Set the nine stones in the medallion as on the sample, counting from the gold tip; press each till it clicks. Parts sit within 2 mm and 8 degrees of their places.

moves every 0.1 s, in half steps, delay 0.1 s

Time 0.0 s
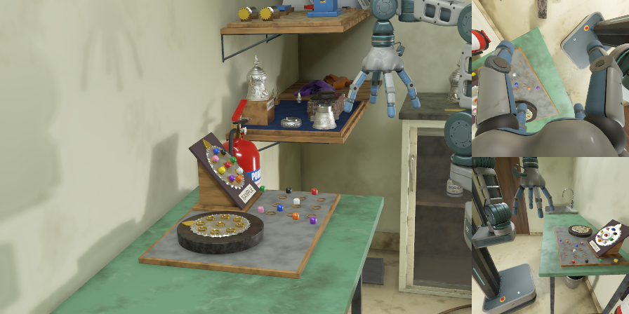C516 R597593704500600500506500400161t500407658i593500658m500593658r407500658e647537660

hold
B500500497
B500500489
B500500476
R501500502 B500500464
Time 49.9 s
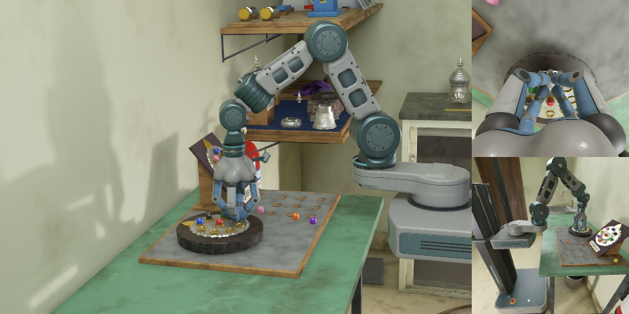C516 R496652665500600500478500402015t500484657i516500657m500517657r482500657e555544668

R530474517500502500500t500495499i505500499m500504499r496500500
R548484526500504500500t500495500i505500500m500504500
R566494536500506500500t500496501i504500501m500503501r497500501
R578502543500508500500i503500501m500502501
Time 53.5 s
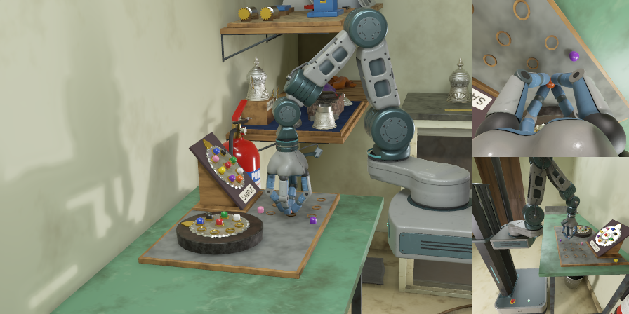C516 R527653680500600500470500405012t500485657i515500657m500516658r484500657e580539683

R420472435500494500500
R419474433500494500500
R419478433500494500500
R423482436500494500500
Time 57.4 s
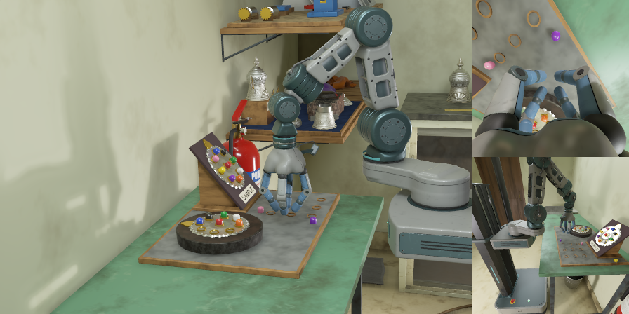C516 R533650671499600500478500402028t500477657i524500658m500524658r477500657e588537683

R567518530e546502527
R544516520e528502518
R526514512e511502510
R513510506e500502504
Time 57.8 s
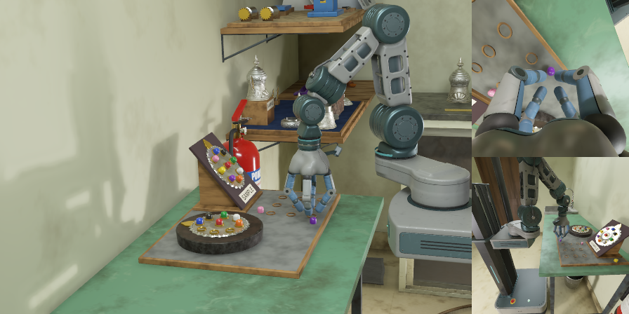C516 R545654677499600500478500402028t500477657i524500658m500524658r477500657e595537687

hold
hold
hold
R500514500
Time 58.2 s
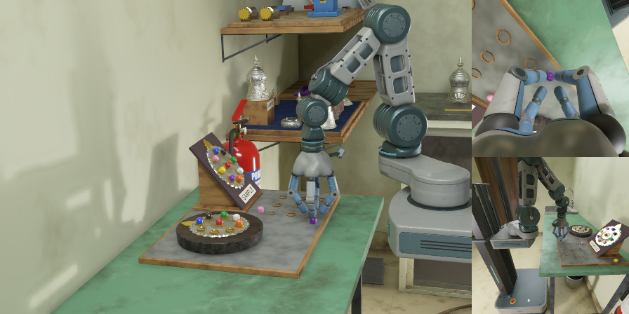C516 R546655677500600500478500402028t500477657i524500658m500524658r477500657e595537687

R500530500
R500532500e475512497
R500524500e483512499
R501512502
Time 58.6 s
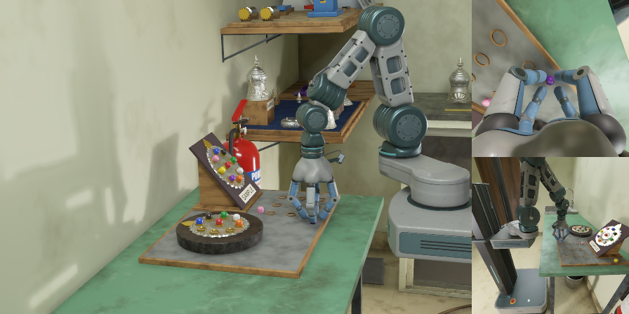C516 R546660677500600500478500402028t500477657i524500658m500524658r477500657e590539687

R497504499500500500500
hold
hold
hold
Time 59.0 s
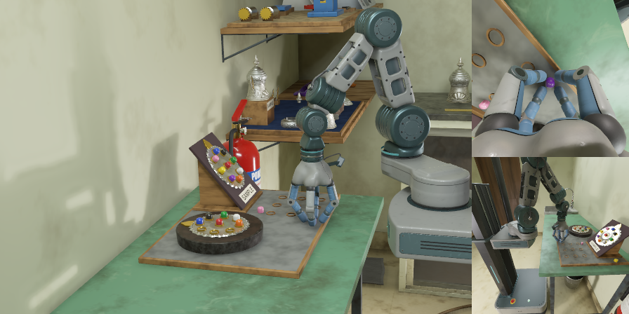C516 R546661677500600500478500402028t500477657i524500658m500524658r477500657e590539686

R500500500500504500500t500505500i494500500m500495500r504500500
R500500500500506500500
Rt500505500i494500500m500495500
Rt500505500i494500500m500494500r504500501
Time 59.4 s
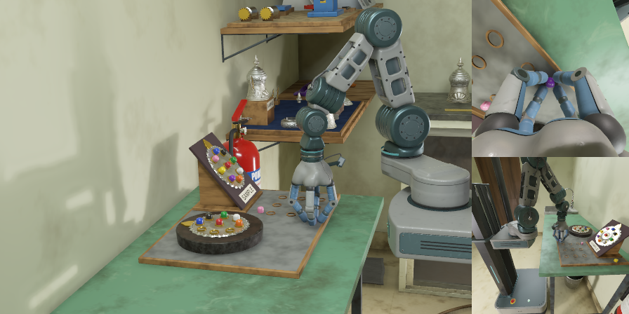C516 R546661677500600500475500403019t500481657i519500658m500519658r480500657e590539686

Rt500505500i494500500m500495500r504500501
R500498500t500505500i494500500m500494500r504500500
R496490498t500504498i494500497m500493497r505500497
R488480493t500511494i483500490m500482490r517500491e515504505
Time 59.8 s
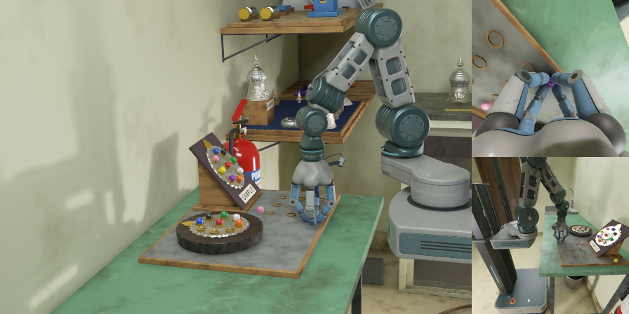C516 R546661677500600500475500403015t500484659i516500659m500517659r482500658e590539686

R469470482t500517488i473500481m500472481r526500483
R452466474t500519488i470500480m500470480r529500482
R427468461i471500481r528500482
R415470453500498500500t500518490i472500481
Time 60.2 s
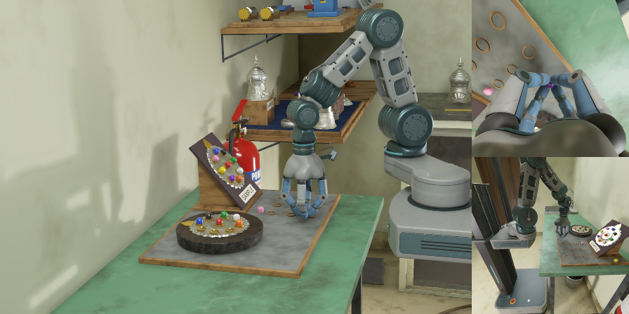C516 R538655673500600500475500403012t500485656i514500657m500516658r484500657e590540686

R408474450t500513493i479500487m500478486r520500488
R407478448t500512494i480500488m500479487r520500489
R406480446
R406482446500498500500
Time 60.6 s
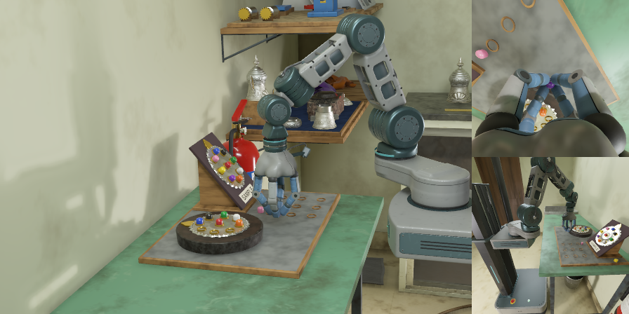C516 R517649661500600500476500403012t500485657i514500657m500516657r483500657e574543679

R404484447
R408486450t500514492i477500485m500476485r523500486
R420490457t500512494i480500488m500479488r520500489
R436496463t500514492i477500485m500476485r522500486
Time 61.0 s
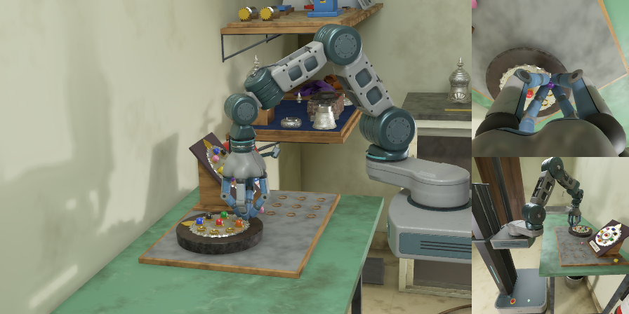C516 R500646652501600500477500403012t500485657i514500657m500516657r484500657e562547673

R455502474t500513493i479500487m500478487r521500488
R473506484499498503500t500512494i480500488r520500489
R490506495
R497502499
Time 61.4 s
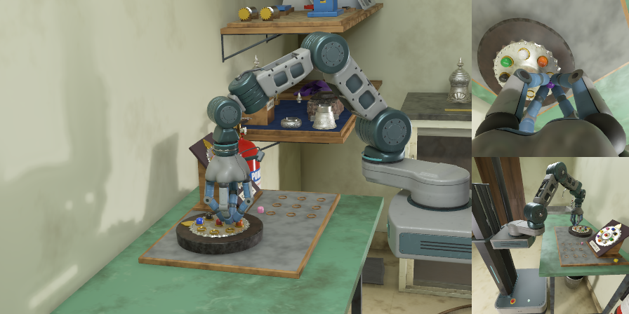C516 R491646647500600500478500402012t500485657i514500657m500516657r483500657e554551668

hold
hold
R500510500
R503520501
R503522501
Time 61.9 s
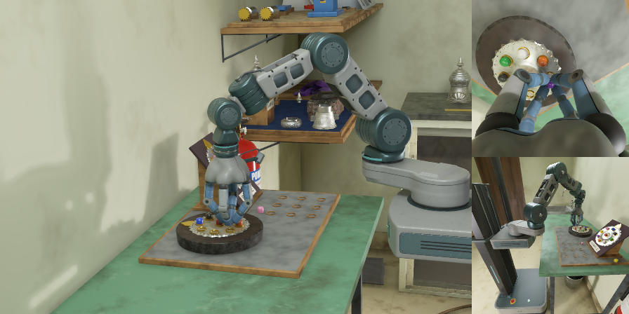C516 R491649647500600500478500402012t500485657i514500657m500516657r483500657e553552667

R501518502
R500516500
R500516500
R500516500
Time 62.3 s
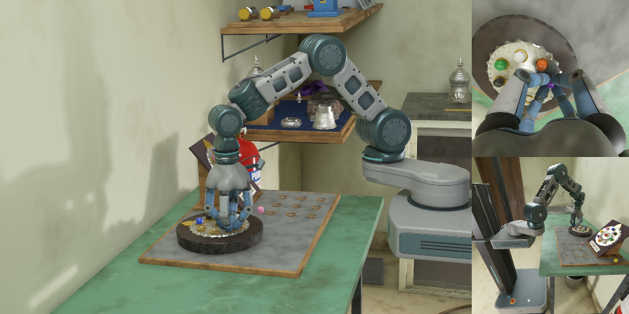C516 R491652647500600500478500402012t500485657i514500657m500516657r483500657e552553667

R500518500t500513493i478500487m500477486r521500488
R500520500t500515492i476500485m500474484r524500486
Rt500518490i473500482m500473482r527500483
Rt500518489i472500481m500471481r528500482
hold
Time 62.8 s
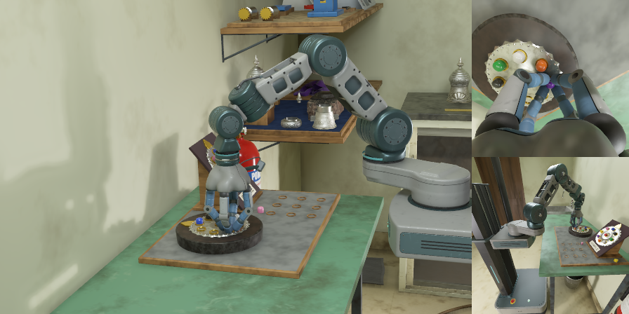C516 R491652647499600500478499403011t500485656i514500657m500515657r484500657e552553667

hold
hold
hold
R503516498
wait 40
R504504495t500514493i478500487m500478487r521500488
R505490497t500505497i492500496m500492496r508500496
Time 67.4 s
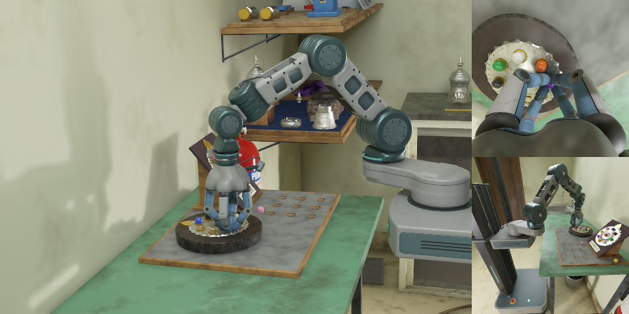C516 R491652647499600500477499403011t500485656i514500657m500515657r484500657e552553667

R506476498501500497500t500499500i501500500m500501500r499500500
R508462505500502500500t500497500i503500500m500503500r497500500
R515452526500506500500t500494500i506500500m500505500r496500499
R523458554499512498500t500485501i517500501m500515500r486500500
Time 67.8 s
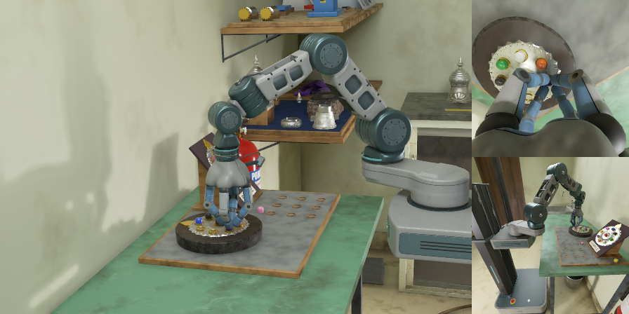C516 R492648647500600500477500403013t500484656i514500656m500516657r482500657e554551668

R531472582497516499500t500487501m500514500e544484553
R541486600497518499500t500490501i512500500e546488561
R542496609496518498500
R539502608496518498500
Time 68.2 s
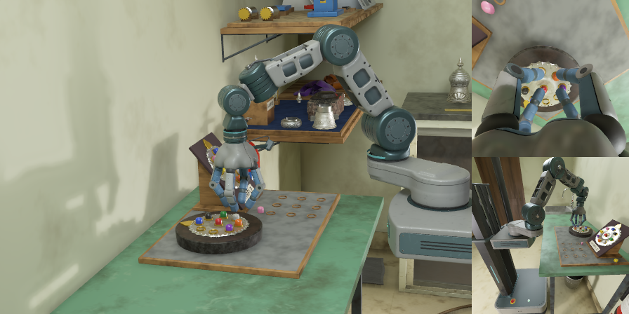C516 R498642663500600499467499406041t500470657i529500657m500530657r470500657e563547678

R536508608497520499500i501500500
R537508609499520498500
R537508609499518498500
R534510609497518499500
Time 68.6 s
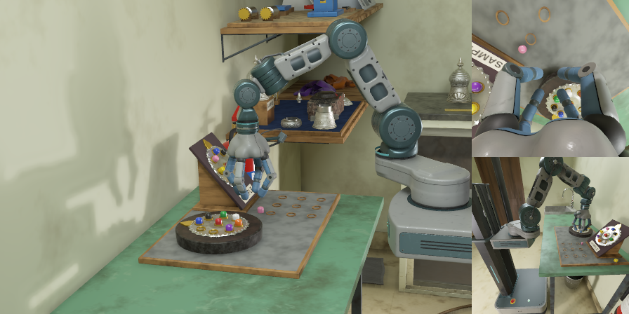C516 R507643689500600496453497412045t500468657i532500657m500532657r468500657e572545691

R534510609497520499500
R535510610499520498500
R534510611499518498500
R533510610497518499500
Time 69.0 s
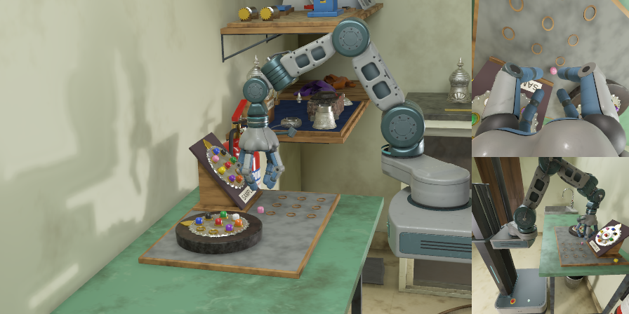C516 R514645712500600494441496419045t500468657i532500657m500532657r468500657e576546701

R531512611497520499500
R531514611499520498500
R527514611500520500500e508528557
R524514611500518500500
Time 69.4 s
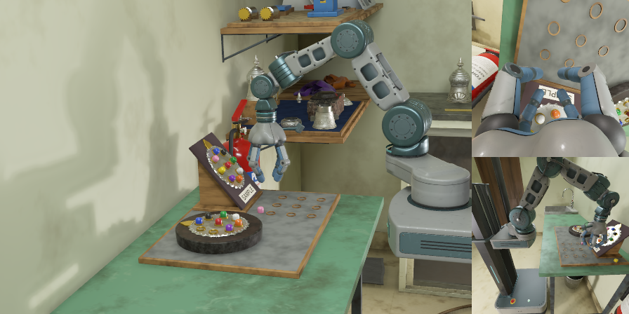C516 R521648735500600492430494429045t500468657i532500657m500532657r468500657e578550712

R518518612498516501500
R504522609498512501500
R472526594500506500500
R443526570
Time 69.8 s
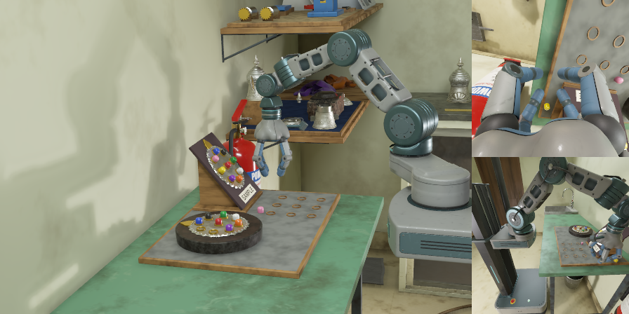C516 R523652758499600490423493436045t500468657i532500657m500532657r468500657e574560725

R413520527
R401510495
R411502484
R430500491
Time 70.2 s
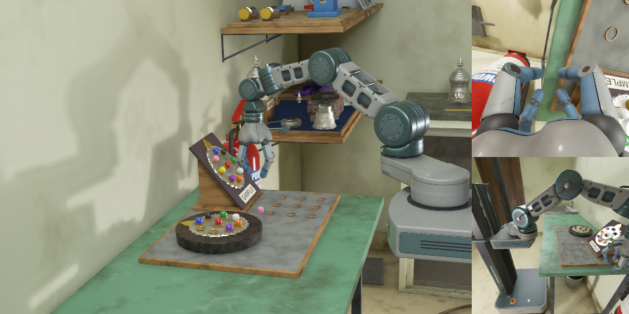C516 R506655763500600491423494436045t500468657i532500657m500532657r468500657e559572727

R456500498
R475502502
R489500502
hold
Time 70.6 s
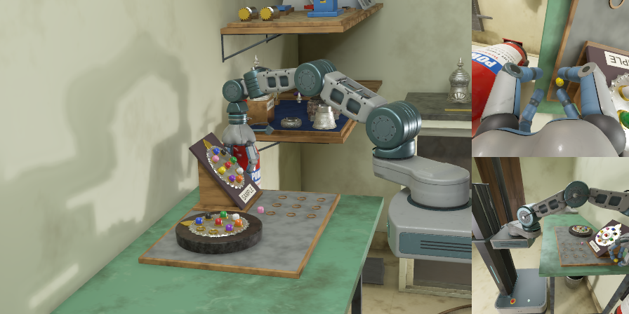C516 R498655763499600491423494436045t500468657i532500657m500532657r468500657e554577727

hold
hold
R490502499
R482508497
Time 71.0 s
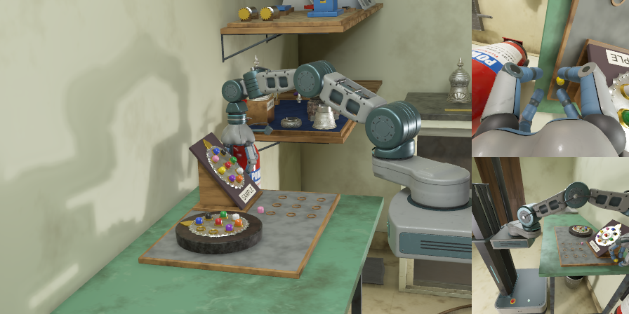C516 R497655763499600491423494436045t500468657i532500657m500532657r468500657e554577727

R484518494
R493526493
R500526496
R501522497
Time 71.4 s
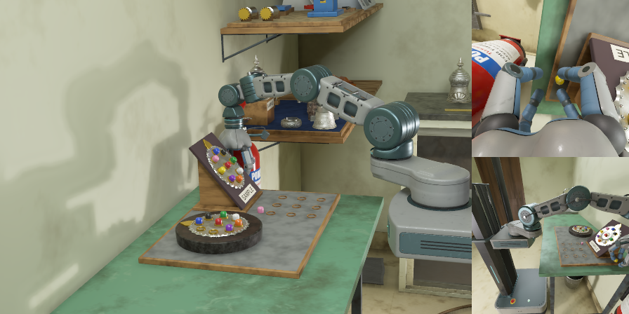C516 R495660762499600491423494436045t500468657i532500657m500532657r468500657e552580726

R499514498
R500504500
hold
hold
hold
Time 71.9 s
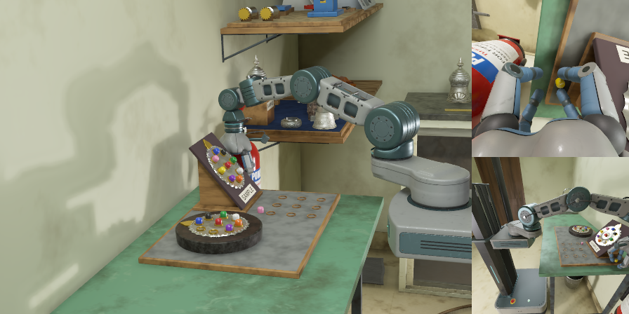C516 R495661762499600491423494436045t500468657i532500657m500532657r468500657e552581726

Rt500512500i489500500m500489500r511500500
R500500500500498500500
Rt500507500i492500500m500492500r507500500
Rt500502498i496500498m500495498r504500498
Rt500503498i492500496m500492496r506500497
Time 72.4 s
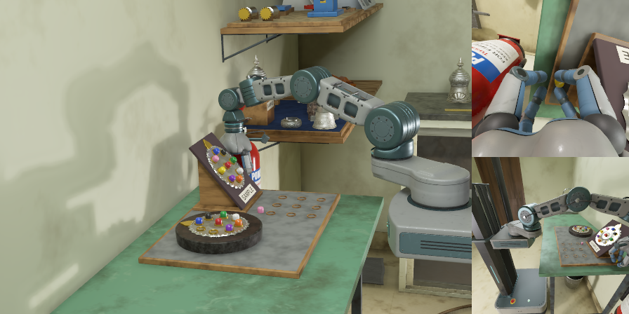C516 R495661762499600491424494436026t500479657i524500658m500524658r477500657e552581726

Rt500506497i489500495m500489495r509500496
Rm500490495
hold
R500496500
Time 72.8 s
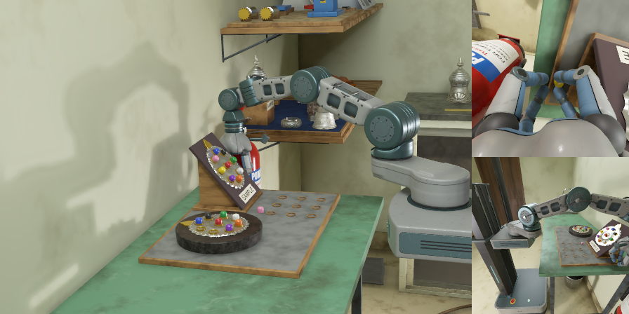C516 R495661762499600491424494436020t500483655i522500656m500522657r485500654e552581726

R500492500
R501484502
R500480504
R502476506t500499500
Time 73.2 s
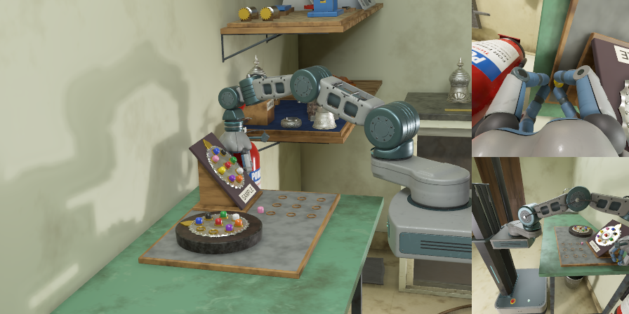C516 R495659762499600491424494436019t500484654i522500656m500522656r486500653e552580726

R502472506
R500466507
R502462511
R516452511502502499500
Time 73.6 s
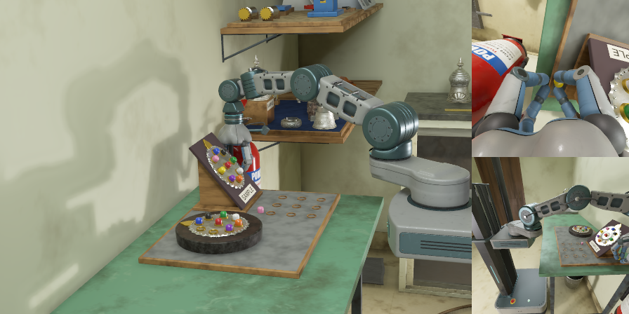C516 R495653764499600491424494436020t500483654i522500656m500522656r486500653e552579727

R535440511
R559436510503504501500
R577444505502506499500e578434500
R591458494502506499500e589430490
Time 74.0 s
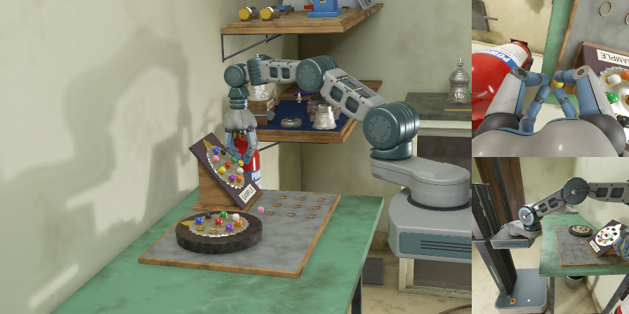C516 R503641766499600493422495437020t500483654i522500656m500522656r486500653e562568726

R591474482502506499500e587432477
R569504456503506498500e570442464
R543534434503506498500
R518556424503504498500
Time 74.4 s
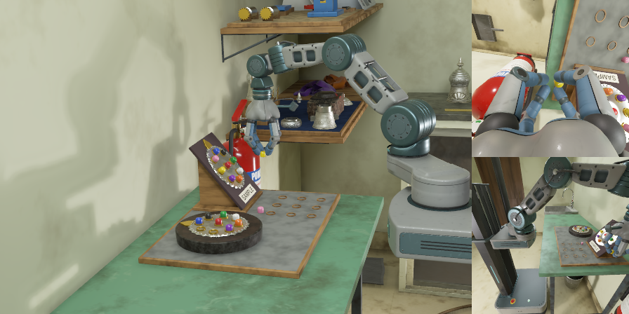C516 R520638760499600496419497441020t500483654i522500656m500522656r486500653e577556720

R502562422502504499500
R497560418502504499500
R504554417502506499500
R512538416504506500500
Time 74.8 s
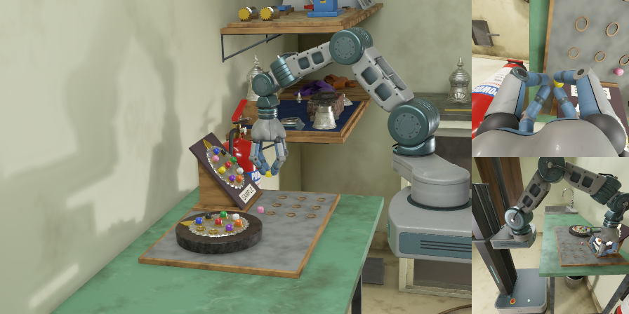C516 R521651743500600498417498444020t500483654i522500656m500522656r486500653e577553713

R520526420504506500500
R520526442
R513532465500502500500
R505528485
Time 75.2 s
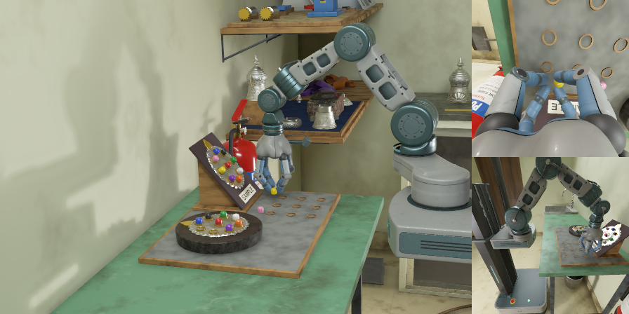C516 R524657729500600500416500446020t500483654i522500656m500522656r486500653e579550707

R501516494
R500506500
hold
hold
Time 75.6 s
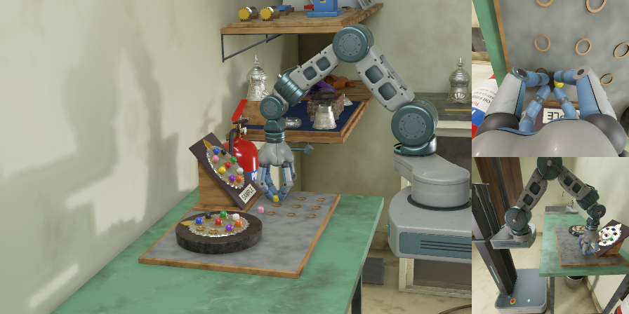C516 R525661728500600500415500447020t500483654i522500656m500522656r486500653e578551707

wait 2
Rt500499500i492500496m500493496r498500500
Rt500493502i500500499m500500499r491500503
Rt500486503i508500500m500508501r484500504
Rt500486503i510500501m500510502r483500504
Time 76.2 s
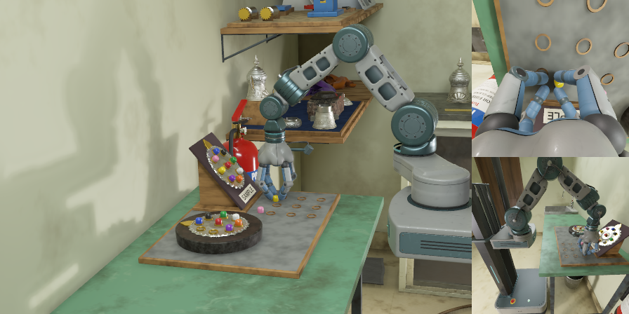C516 R525661728500600500415500447025t500479655i524500656m500523656r482500654e578551707

Ri510500501m500510501
Ri505500501m500506501
Rm500502500
Rt500499500
hold
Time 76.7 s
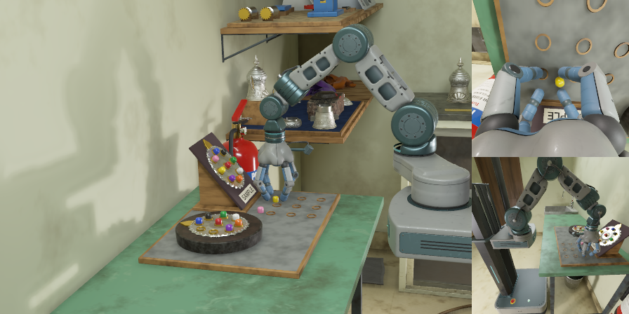C516 R525661728500600500415500447047t500467658i533500658m500533657r468500657e578551707

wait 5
R500500496
R498502489
R496502483
R495502477
R494504480
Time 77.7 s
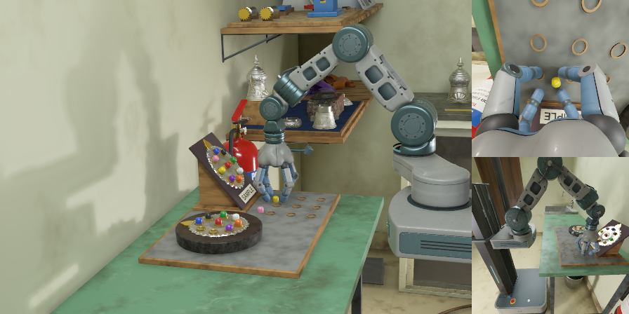C516 R524661726500600500415500447047t500467657i533500657m500533657r468500657e577551707

hold
R500502496
hold
Rt500501500
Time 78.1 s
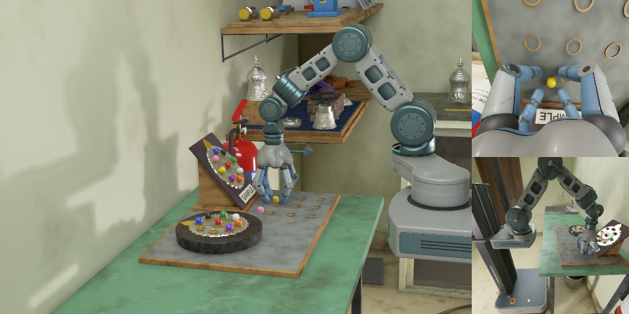C516 R524661724500600500415500447048t500466658i533500658m500533657r468500657e577550705

Rt500505500i495500500m500495500r504500500
R500502500500504500500
R500504500500506500500t500506500i495500500m500495500r504500500
R497504499t500501500i495500500m500495500r504500500
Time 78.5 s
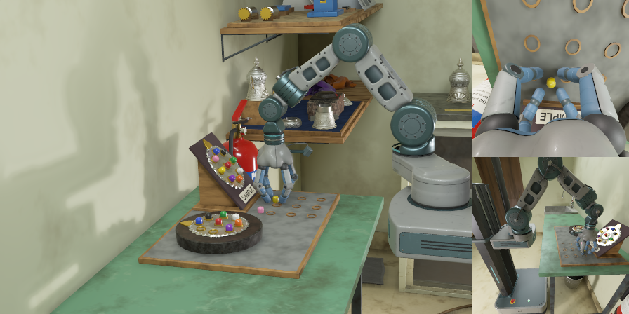C516 R524661724500600501414501448040t500470658i530500658m500529657r471500657e577550705

R497502499498502501500i494500500m500495500r504500500
Ri493500499m500495500r504500500
Ri493500499m500495500r504500500
Ri492500499m500495500r504500500
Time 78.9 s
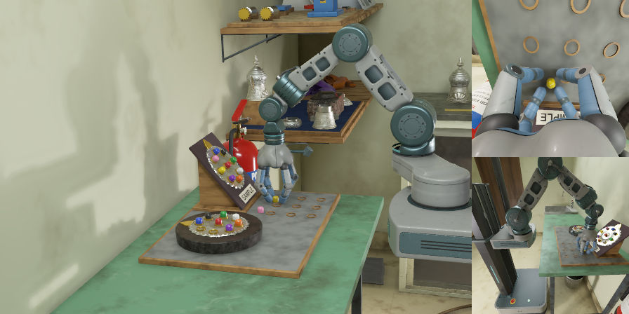C516 R524661723501600500414500449034t500470658i528500659m500523657r475500657e577550705

Ri492500499m500495500r504500500
Ri491500498m500495500r504500500
Ri490500498m500495500r504500500
Ri490500498m500495500r505500500
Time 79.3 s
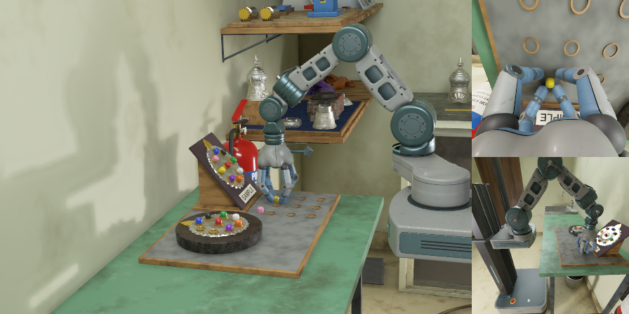C516 R524661723501600500414500449029t500470658i527500660m500518658r479500657e577550705

Ri489500498m500495500r505500500
Ri491500497m500495500r505500500
R494502502i494500497m500495500r505500500
R492492498m500495500r505500500
